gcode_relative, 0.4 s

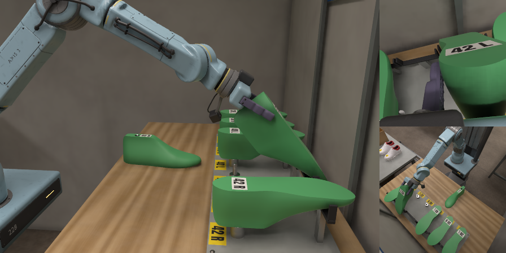R 786 66 251, 86 -2 -51, -4 -100 -2, 66. Base. Camera 689 -705 433, -10 95 -29, 99 10 0

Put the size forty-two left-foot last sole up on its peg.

G91 G1 X-35.4 Y0.4 Z-39.5 A0.4 B16.4 C0.2 S57.1
